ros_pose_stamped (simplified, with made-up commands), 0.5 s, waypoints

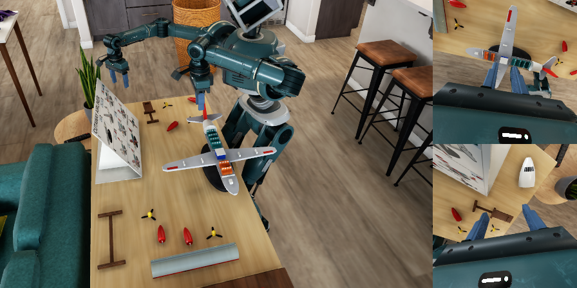R 521 -375 196, 0 1 -100, 43 -90 -1, 72. L 404 230 377, 1 0 -100, -26 -96 0, 29. Base. Camera 894 1173 1069, -39 -66 -64, -86 51 1
right_pose: {position: {x: 0.5213, y: -0.3753, z: 0.1958}, orientation: {x: -0.976, y: -0.219, z: 0.001, w: 0.004}}
right_gripper: {position: 0.0723}
left_pose: {position: {x: 0.4035, y: 0.2303, z: 0.3768}, orientation: {x: 0.991, y: -0.133, z: 0.006, w: 0.000}}
left_gripper: {position: 0.0287}
base: {forward: 0.0000, left: 0.0000, turn_left: 0.000}

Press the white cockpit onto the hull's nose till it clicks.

right_pose: {position: {x: 0.5754, y: -0.4444, z: 0.0947}, orientation: {x: -0.991, y: -0.137, z: -0.001, w: 0.000}}
left_pose: {position: {x: 0.4035, y: 0.2303, z: 0.3767}, orientation: {x: 0.991, y: -0.133, z: 0.005, w: 0.000}}
base: {forward: 0.0001, left: -0.0001, turn_left: 0.000}
